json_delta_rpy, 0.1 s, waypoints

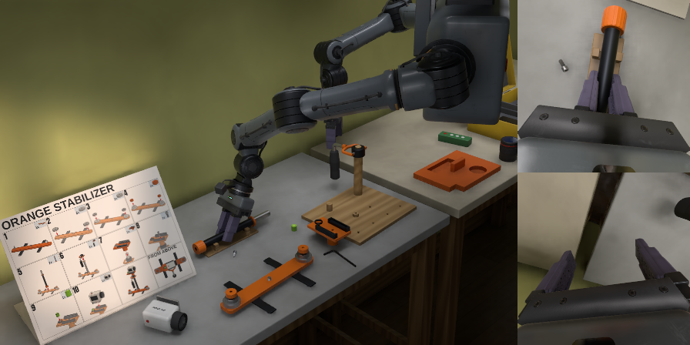R 395 -309 104, 0 0 -100, 0 100 0, 94. L 600 203 26, 26 43 -87, 85 -53 0, 21. Base. Camera -32 1708 1049, 29 -84 -46, -95 -30 -6

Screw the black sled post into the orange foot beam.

{"right": {"position": {"x": 0.1, "y": 0.1, "z": 0.6}}, "left": {"position": {"x": -15.5, "y": 16.1, "z": 50.0}, "rotation": {"roll": -7.1, "pitch": 1.5, "yaw": 0.8}, "grip": 0.00}, "base": {"forward": 0.0, "left": 0.1, "turn_left": 0.0}}
